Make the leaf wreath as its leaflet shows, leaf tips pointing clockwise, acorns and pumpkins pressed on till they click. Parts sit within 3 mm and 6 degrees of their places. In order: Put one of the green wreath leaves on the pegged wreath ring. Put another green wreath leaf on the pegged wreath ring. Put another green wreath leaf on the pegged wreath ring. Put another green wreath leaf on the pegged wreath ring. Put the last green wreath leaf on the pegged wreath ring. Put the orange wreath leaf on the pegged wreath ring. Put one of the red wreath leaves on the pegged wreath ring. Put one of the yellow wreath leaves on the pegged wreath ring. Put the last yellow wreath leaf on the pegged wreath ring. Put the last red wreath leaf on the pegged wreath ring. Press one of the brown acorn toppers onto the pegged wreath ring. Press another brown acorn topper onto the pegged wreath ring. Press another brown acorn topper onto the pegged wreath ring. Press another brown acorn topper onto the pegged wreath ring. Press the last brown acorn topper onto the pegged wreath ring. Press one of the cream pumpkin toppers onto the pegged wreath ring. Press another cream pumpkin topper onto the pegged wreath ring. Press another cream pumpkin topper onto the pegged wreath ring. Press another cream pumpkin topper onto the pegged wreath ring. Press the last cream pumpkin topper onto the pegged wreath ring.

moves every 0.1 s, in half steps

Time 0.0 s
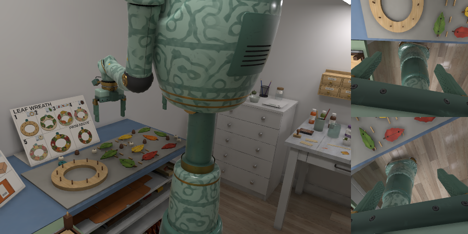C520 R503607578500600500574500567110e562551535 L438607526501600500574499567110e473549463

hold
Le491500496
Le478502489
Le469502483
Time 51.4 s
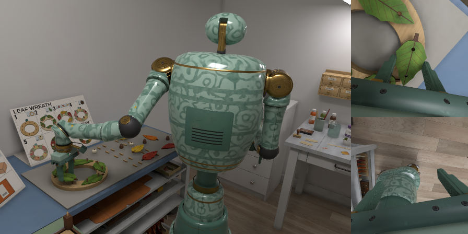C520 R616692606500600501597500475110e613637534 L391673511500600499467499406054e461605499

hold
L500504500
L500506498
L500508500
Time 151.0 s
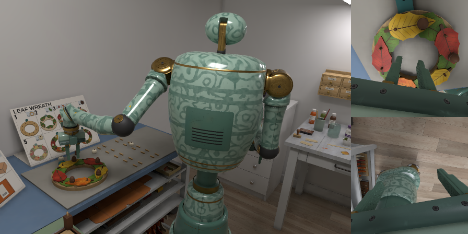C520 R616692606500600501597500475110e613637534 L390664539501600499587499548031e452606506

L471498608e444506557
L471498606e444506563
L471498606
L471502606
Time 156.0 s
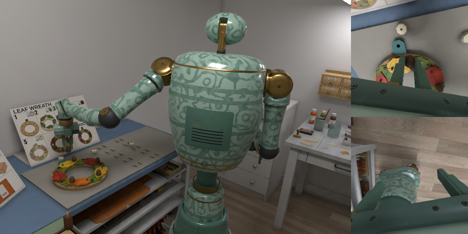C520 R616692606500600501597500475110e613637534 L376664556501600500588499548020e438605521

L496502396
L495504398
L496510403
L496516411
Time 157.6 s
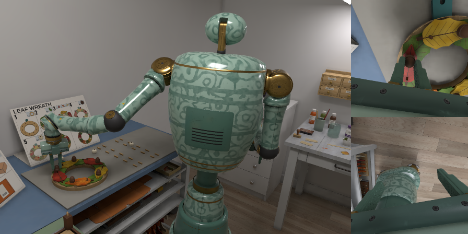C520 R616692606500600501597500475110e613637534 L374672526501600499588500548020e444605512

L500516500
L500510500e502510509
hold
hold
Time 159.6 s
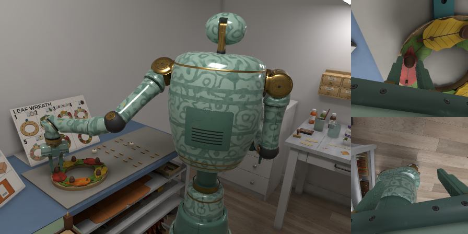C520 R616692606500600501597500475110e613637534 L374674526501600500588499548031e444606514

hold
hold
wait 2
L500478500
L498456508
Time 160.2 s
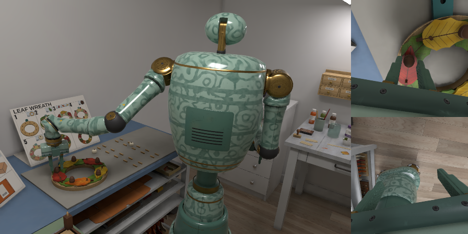C520 R616692606500600501597500475110e613637534 L374673526501600500588499548031e444606513

L489452538
L479460571
L472476594
L470490602500500500484e457500560
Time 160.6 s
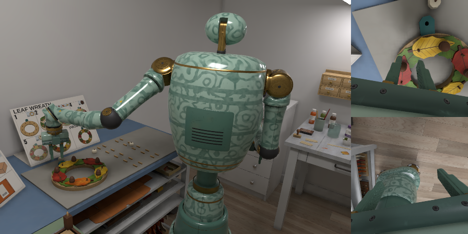C520 R616692606500600501597500475110e613637534 L371665539501600500588500548031e439603516

L470500604e456504572
L472508602500500500500
L474526593
L477542579500500500500
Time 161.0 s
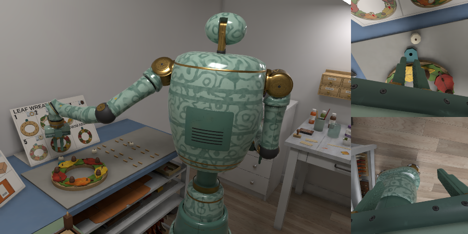C520 R616692606500600501597500475110e613637534 L365667560501600500588499548015e430603532

L484548550
L493542521
L499524504
L500508500
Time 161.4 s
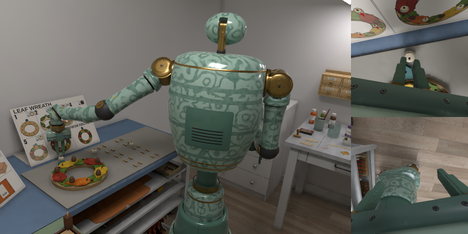C520 R616692606500600501597500475110e613637534 L363675566501600499588499548015e428604542

hold
L500500500
L500502498
L500510498
L500518500
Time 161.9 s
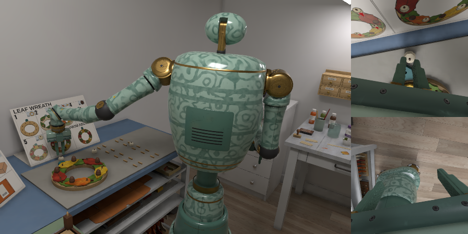C520 R616692606500600501597500475110e613637534 L363677566501600500588499548015e428604542

L500520500
L500516500
L500508500
L500504500
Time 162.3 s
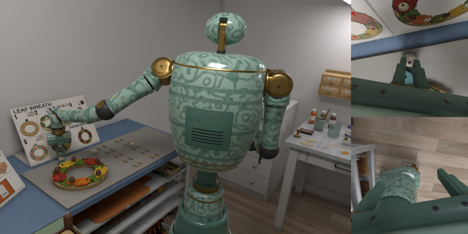C520 R616692606500600501597500475110e613637534 L363680566501600499588499548015e427604544

hold
hold
L502500500500500500494
hold
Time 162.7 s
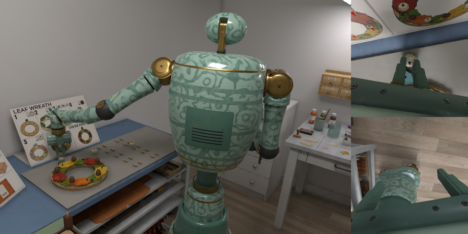C520 R616692606500600501597500475110e613637534 L363680566501600499588500548014e427604544

hold
L500502500500500500497
hold
hold
hold
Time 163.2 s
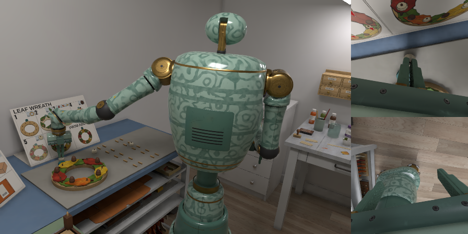C520 R616692606500600501597500475110e613637534 L363680567501600499588499548004e428604544

L498500500500500500497
hold
hold
hold
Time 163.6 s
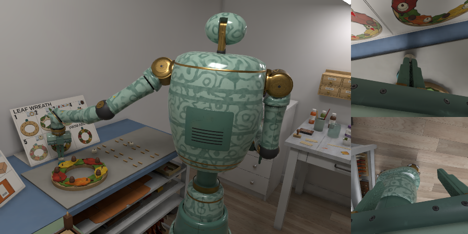C520 R616692606500600501597500475110e613637534 L363680566501600499588499548004e427604544

L500480498
L503456497
L508430485
L516418467
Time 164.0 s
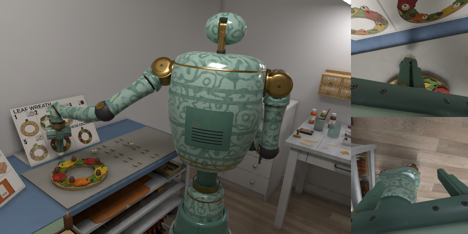C520 R616692606500600501597500475110e613637534 L363670565500600500588500548004e428604538

L529434439
L540462417
L545494406
L544514410
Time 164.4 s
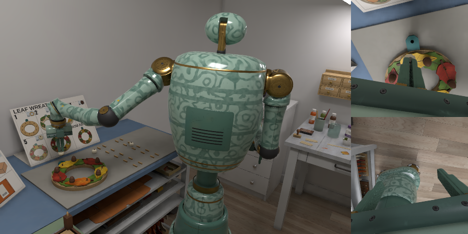C520 R616692606500600501597500475110e613637534 L371663548500600500588500548004e436603521

L529530437
L516536469
L504526491e509514504
L503510497e505510503
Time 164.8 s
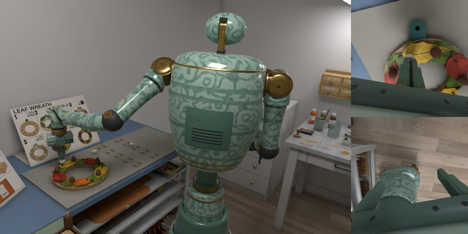C520 R616692606500600501597500475110e613637534 L374669542501600500588499548004e441606517

hold
hold
L500500498
L500504498
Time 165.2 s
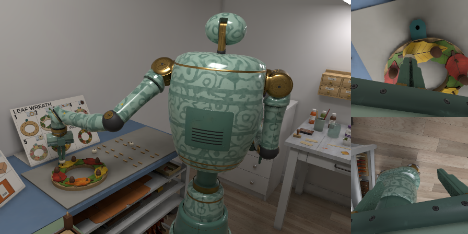C520 R616692606500600501597500475110e613637534 L375669541501600500588499548004e441607517

L500506498
L500508500
L500512500
L500516500
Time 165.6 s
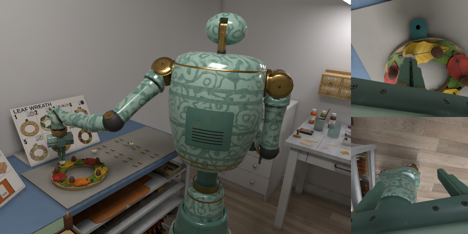C520 R616692606500600501597500475110e613637534 L375670541501600499588500548004e441607518

L500518500
L500518502500498500500
hold
hold
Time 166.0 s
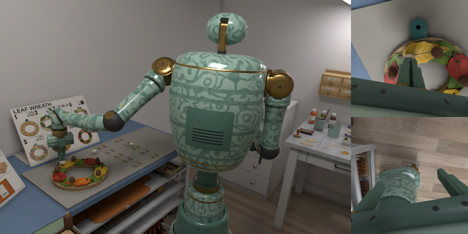C520 R617692606500600501597500475110e613637534 L375670541500600499587500549004e441607518

L500504500
L500494500
L500490500
L500490500
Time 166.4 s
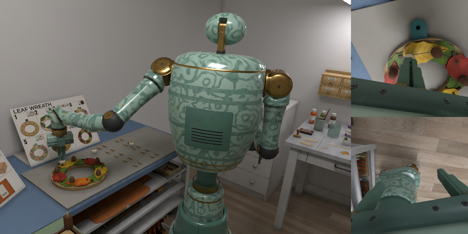C520 R616692606500600501597500475110e613637534 L375669541501600499587500549004e442607517

hold
hold
hold
hold
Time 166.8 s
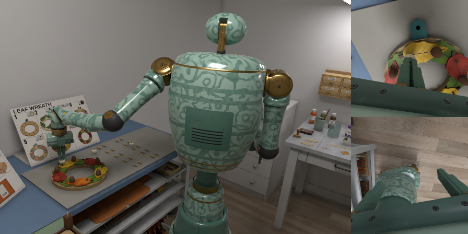C520 R616692606500600501597500475110e613637534 L374669541501600499587500549004e441606517

L502502500
L502504500
L500508500
L500510500
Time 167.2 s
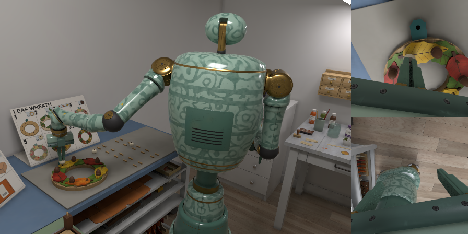C520 R616692606500600501597500475110e613637534 L375670541501600499587500549004e441607517

L500514500
L500516500
hold
hold
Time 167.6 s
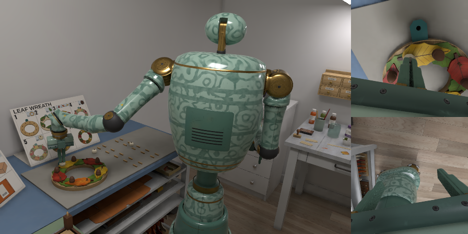C520 R616692606500600501597500475110e613637534 L375673542501600499587500549004e441608518

hold
L500510500
L500520500
L502522499
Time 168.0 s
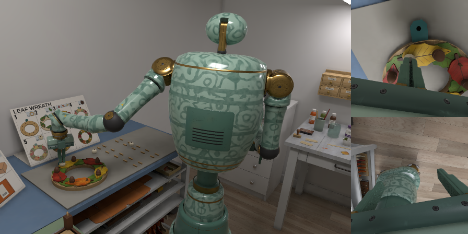C520 R617692606500600501597500475110e613637534 L374673542500600499587500549004e441608519

hold
L502508499
L502496499
L502494499
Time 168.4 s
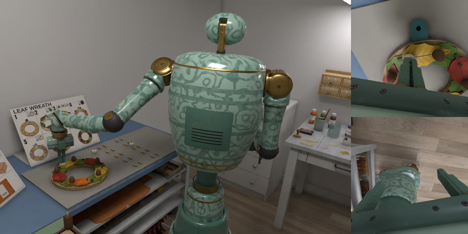C520 R616692606500600501597500475110e613637534 L374673542501600499587500549004e442608518

hold
L502494500
hold
hold
L500500500
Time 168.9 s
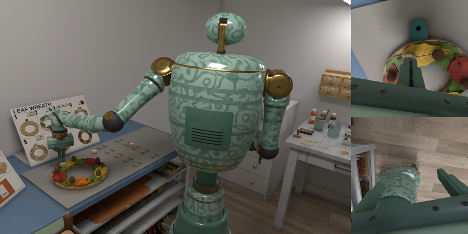C520 R616692606500600501597500475110e613637534 L375672542501600499587500549004e442607518

L500502500
hold
L500500500500500500512
hold
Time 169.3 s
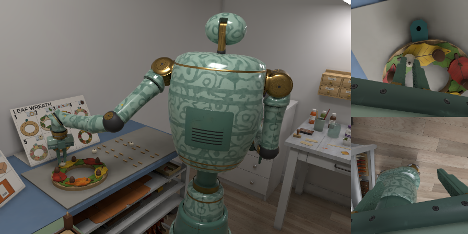C520 R616692606500600501597500475110e613637534 L375673542501600500587500549016e442608518

hold
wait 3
L503478503
L507458512e500492490
L521456542e503498495
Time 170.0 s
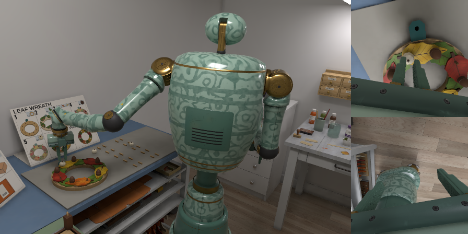C520 R616692606500600501597500475110e613637534 L375669543500600499587500549016e442607517

L535470572e501504504
L544484592e499510512
L547492599e495512519
L549496600e492512527
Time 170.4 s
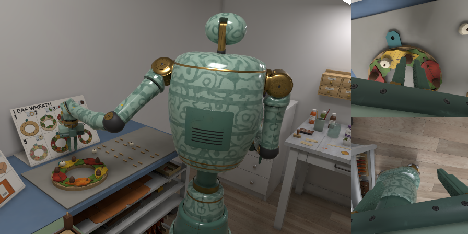C520 R616692606500600501597500475110e613637534 L383664560500600499587500549016e442608519

L547500597e488510532
L547504597e487512538
L547510597e488516542
L543528588e493522548
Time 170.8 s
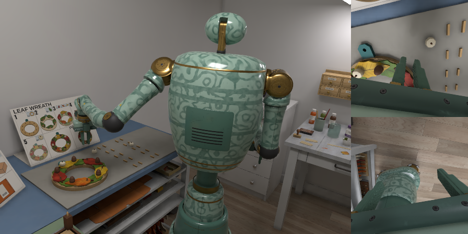C520 R616692606500600501597500475110e613637534 L393665580500600499587500549016e440611526

L536544574e501526548
L522548548e508524537
L511542523e511520523
L505524505
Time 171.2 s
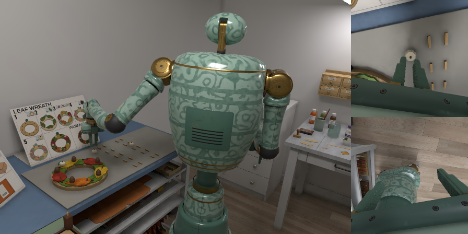C520 R616692606500600501597500475110e613637534 L398675591501600499587500549016e441616534

L502508500
hold
hold
hold
L500510498
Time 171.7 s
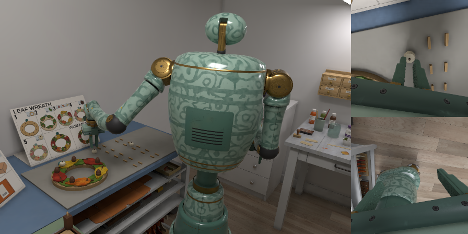C520 R616692606500600501597500475110e613637534 L398676591501600499587500549016e441616534

L500520500
L500520500
L500514500
L500508498
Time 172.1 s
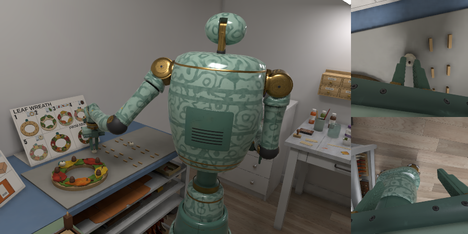C520 R616692606500600501597500475110e613637534 L398680591501600499587500549016e442617535

L500504498
L500502500
hold
hold
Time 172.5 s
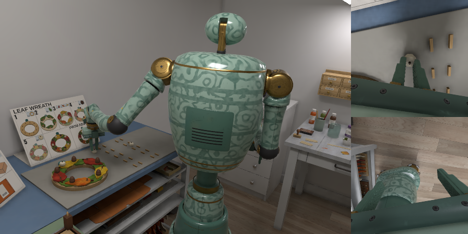C520 R616692606500600501597500475110e613637534 L398680591501600499587500549016e442618535

L500500500500500500493
hold
L500500500500500500497
hold
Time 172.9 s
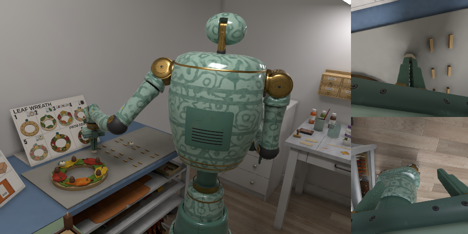C520 R616692606500600501597500475110e613637534 L398680591501600499587500549004e442617535

hold
hold
L500500500500500500497
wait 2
L500482500
L500462498
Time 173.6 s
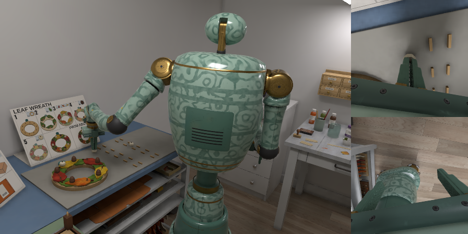C520 R616692606500600501597500475110e613637534 L398678591500600499587500549004e442617535

L501438488
L500426473
L500434447e499474451
L502454422e515478438
